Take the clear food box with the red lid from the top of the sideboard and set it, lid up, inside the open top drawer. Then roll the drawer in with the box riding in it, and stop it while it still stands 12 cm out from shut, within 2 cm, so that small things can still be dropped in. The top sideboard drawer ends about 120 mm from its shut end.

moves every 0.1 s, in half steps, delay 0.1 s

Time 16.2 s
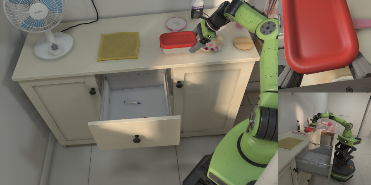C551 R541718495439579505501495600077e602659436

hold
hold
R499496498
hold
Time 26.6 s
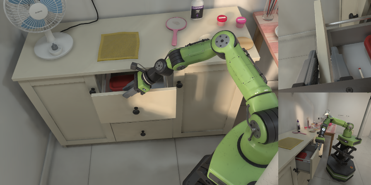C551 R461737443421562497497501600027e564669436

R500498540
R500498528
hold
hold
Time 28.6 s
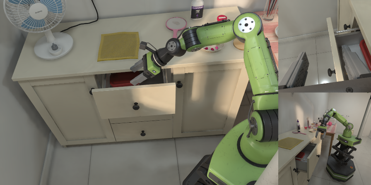C551 R474708441421561498498499600065e578646430

R512478491
hold
hold
hold
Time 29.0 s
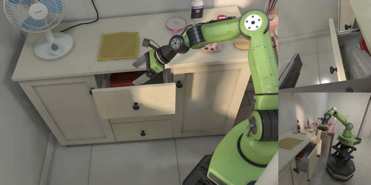C551 R476704440421562498497500600094e581642428

hold
hold
hold
hold
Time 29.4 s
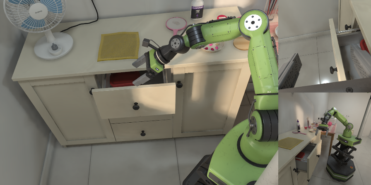C551 R476704440421562498497500600094e581643428

hold
hold
hold
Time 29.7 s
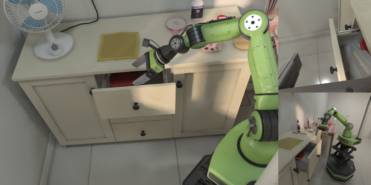C551 R476704440421562498497500600094e581643428

hold
hold
hold
hold
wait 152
done
